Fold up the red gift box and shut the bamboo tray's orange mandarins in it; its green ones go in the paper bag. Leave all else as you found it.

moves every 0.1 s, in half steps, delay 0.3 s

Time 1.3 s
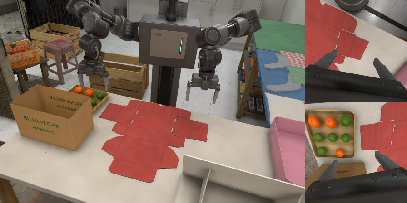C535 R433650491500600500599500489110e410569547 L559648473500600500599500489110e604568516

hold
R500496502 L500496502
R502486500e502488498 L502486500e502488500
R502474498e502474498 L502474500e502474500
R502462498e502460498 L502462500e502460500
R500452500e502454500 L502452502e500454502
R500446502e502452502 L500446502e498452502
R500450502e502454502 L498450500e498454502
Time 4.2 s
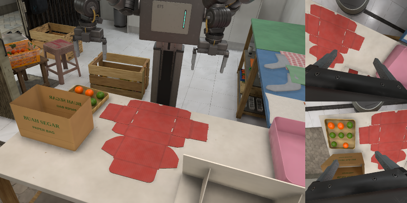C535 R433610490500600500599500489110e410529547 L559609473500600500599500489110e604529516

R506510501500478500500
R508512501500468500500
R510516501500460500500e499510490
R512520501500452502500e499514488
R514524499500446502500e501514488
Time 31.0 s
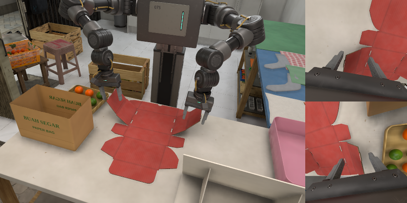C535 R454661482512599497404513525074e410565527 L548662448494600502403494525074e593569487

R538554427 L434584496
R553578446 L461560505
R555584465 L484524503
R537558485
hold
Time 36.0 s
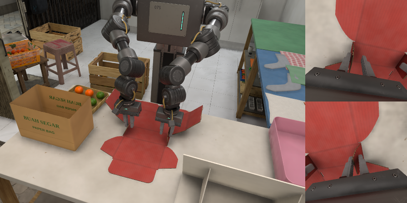C535 R478678457507600502403507524016e457585512 L522678446495600505403494524018e556587492

R490504503 L510504497
R496500502500500500497
hold
L500500502500500500486
R500500500500500500487
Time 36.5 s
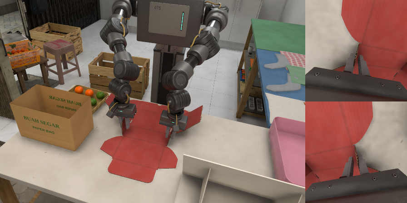C535 R474680458508600505403507524016e456587512 L526680445495599509403493525014e557588492

R500500500 L500500500
hold
hold
hold
R498500504494500501506 L501502506494500501500
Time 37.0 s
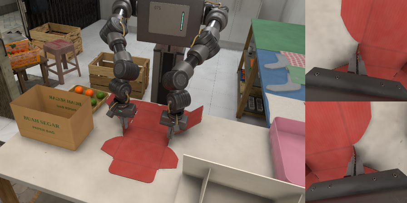C535 R474680458508600504403507525002e456587512 L526680445495599509403493525003e557588492

R497496506486500503500 L499496506486500503506
R499492508475500506500 L499492508475500506500e599482472
R501490508469500507500e421468513 L499490506469500509500
R501488508467500507500 L501488508467500511500
R503490508467500507500 L501488508467500511500
R503490510467500507500 L501490510467500509500
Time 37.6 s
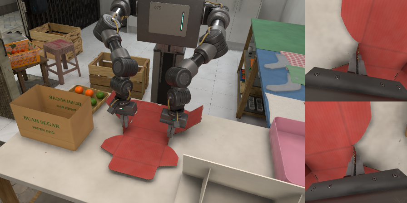C535 R474679459505600492403506524003e442581513 L526679446493600496403494525003e574584488

R503492510467500507500 L501490510467502509500
R503492512467500507500 L503492512467502509500
R505494512469500509500 L503492512469500509500
R505494512467500509500 L503494512467500509500
R505496512467500509500 L503494512467500509500
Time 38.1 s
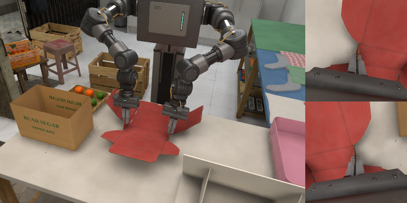C535 R474676461498593464403507522003e432578516 L526676448485593467404494527003e590583487

R503498512467498507500 L503496514467502509500
R503498514469498507500e510510495 L503496514469502509500
R503500514469500509500e521518492 L503498514469502509500
R505502512469500509500e529528494 L501500514469502509500
R505504512467500509500 L503502514467500509500e508518503
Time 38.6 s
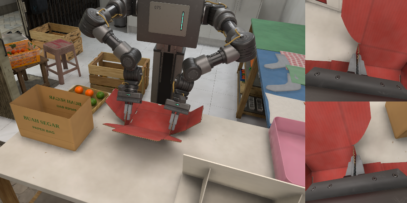C535 R475674465492578438402506520003e432580516 L527674452478579442404495529003e598587488

R505508514469500509500 L503506516469500507500e496514502
R508514519481500508500 L504512520482500502500
R510522525495502506500 L506522525494498497500
R512532529506504503500 L506530529501496494500
R511538531508504503500 L505536531503496494500
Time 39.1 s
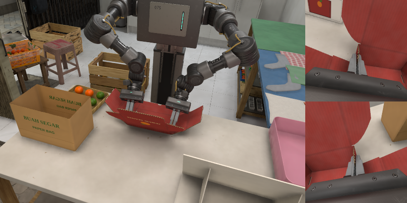C535 R476673469486557419402504519003e439590515 L528673456474557422405496530003e599592488

R511542531508506501500e554526497 L506540529506496495500
R510538527506506501500e588486486 L504542526
R505520512514506499500e554452483 L499524514514498495500
R500502502527504494500e489436491 L494506501523500494500
R498494496533500491500 L495498494533502493500
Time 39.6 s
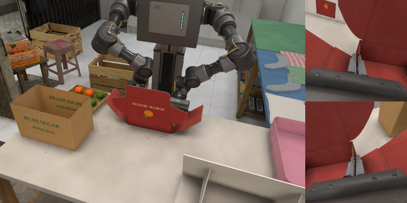C535 R478678475482555418403501522003e451598514 L529678463479556420403500525003e599601490

R499492492533500489500 L495494490533502491500
R497490490533500489500 L497494490533500491500
R499490488533498489500 L497494490535500491500
R499490488533498489500 L499494490535500491500e466452477
R499492490533500489500 L497496490533500491500e466438473
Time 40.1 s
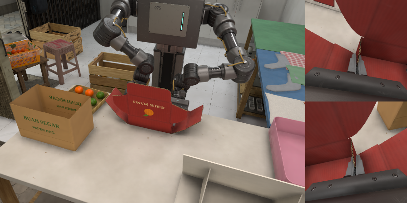C535 R478678475482572433403500525003e444584513 L529678462483573433403500525003e603617496

R497492490533500489500 L497494490533500489500e466438475
R497494490533500491500 L497496490533500489500e464446481
R497496488533500491500 L497496490533500491500e461444483
R497496488531502491500 L497496490533500491500e459448486
R497496486531502491500 L497496488533502491500e453454490
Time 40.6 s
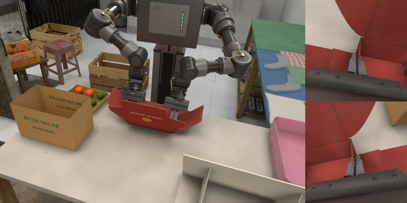C535 R477676472489590458403500524003e436578515 L528676459489590458403500524003e595603490

R497496488529502490522 L497496490531502491522e450460494
R499498492519500494500 L497498494521500494500e462472497
hold
hold
hold
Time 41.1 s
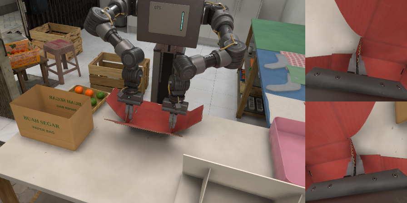C535 R477676469496599485403500524008e439577514 L528676456496599485403500525010e584592488

hold
hold
R496498496508500499525 L501498494508500497525
R493492493514500495540 L503492490514500495540e468480499
R487478493519500494540 L507476487518500498540e470462497
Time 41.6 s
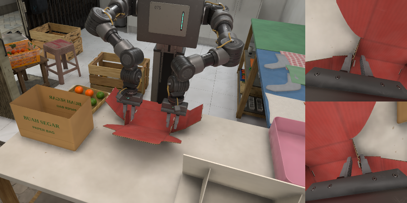C535 R477676469497599486403500524025e439577514 L528676456497599487403500525025e583592488

R482464502517500491540 L517462493518500500540e490452497
R493452536511500493536 L524450526512500503534e533444493
R508454575503500494500 L528452567e567442496
R524468598 L530470597502500504500
R529490605498500496500 L529490607e562452501
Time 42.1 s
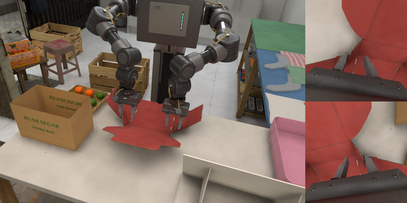C535 R474670468502600498403502524060e437574515 L530670455498600500403498524062e581583487

R531506605e469500511 L527506607502500502500e548462502
R529512605 L529512607e538484503
R519526604 L533528601502500502500
R507544601 L544544592
R493558586 L548556570
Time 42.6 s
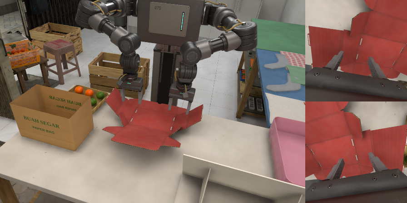C535 R480666494505600497403505524074e426571518 L537666479496600500403496525074e596574487

R484558565 L546558548
R485540537 L530540525
hold
L502500502
hold
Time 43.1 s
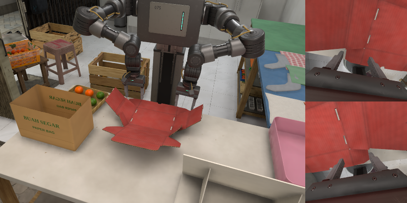C535 R479678515505600498403505524074e422581520 L548678498495600501403495524074e606584489

R500502502 L500504504
R499522512 L499522516
R496542522500498500500 L496542528500498500500
R499542516 L496542522
R502532504 L495530510500498500500
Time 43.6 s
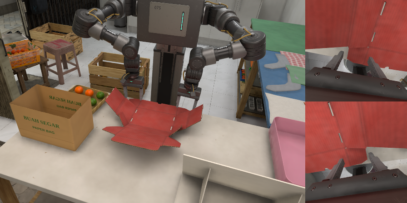C535 R479679516505600498403505524074e421583520 L548679499495600501403495524074e606585489

R508516499 L490516503
R514504497 L486504503
R516504497 L484504505
R516504495500500496500 L486502503
R512498497 L488498503
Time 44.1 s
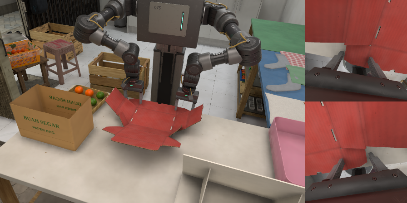C535 R479686519504600498403504523076e423588520 L547686503496600500403496523076e602591489

R508492497 L490492501
R508484497 L488484503
R510478497e500478498 L488476503e496480498
R512474499 L488474503e494476497
R514474499 L486474503
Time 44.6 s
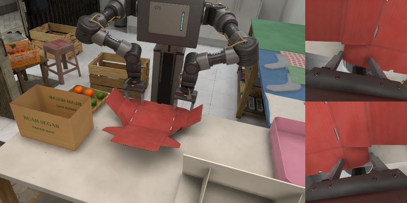C535 R480686518504600499403504523077e424588519 L546686503496600501403496523076e601590489

R516476495 L484476505
R514480497 L486480503
R502486500 L498486500
R488496503 L512496495
R477514506 L523516494
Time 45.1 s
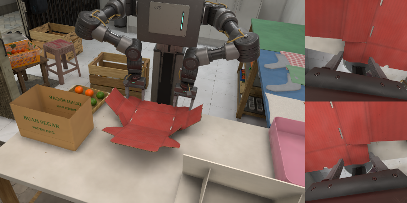C535 R482680518504600499403504523077e425582518 L544680503496600501403496523076e599585488

R479532506 L522532496
R490538503 L512538497
R500534500 L500532500
R512518497 L486518503
R520506496 L479506506
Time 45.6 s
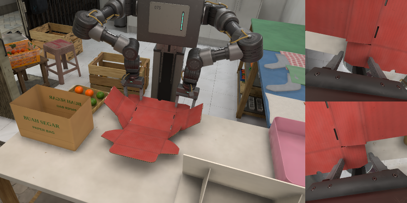C535 R478683519505600498403505523074e421586520 L548683503495600501403495523074e605588489

R518492496 L482492504
R510484497 L490484503
R512474495 L488472503
R516468497 L486468503
R522464496 L480464504
